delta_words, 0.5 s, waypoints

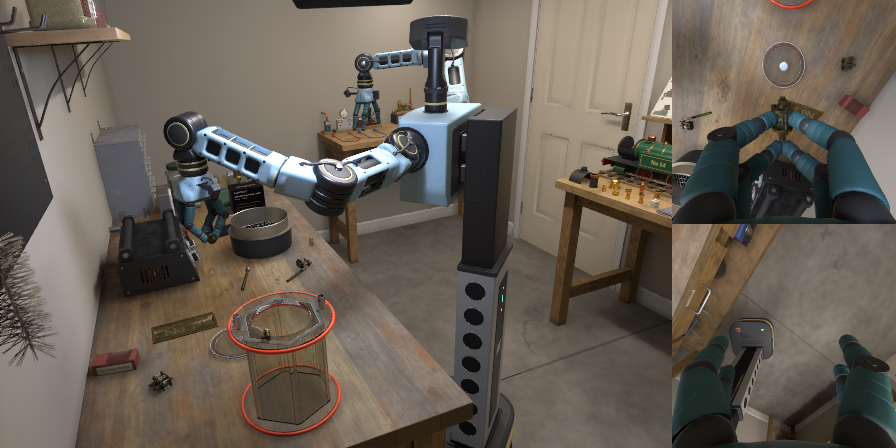R 97 342 1821, 1 100 0, 50 0 87, 112, tips 19 -66 131, 19 66 131, -19 66 131, -19 -66 131. L -306 389 940, 0 100 0, -75 0 -66, 8, tips 19 10 130, 19 -14 131, -19 -7 131, -19 4 131. Base. Camera 642, -2 38 93, 100 6 0

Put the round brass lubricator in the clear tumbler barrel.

R down 1 away 1t500500500i500500500r500500500 L away 1 tipaway 0 close 8t500489495i500520491m500517491r500480489 B503503553
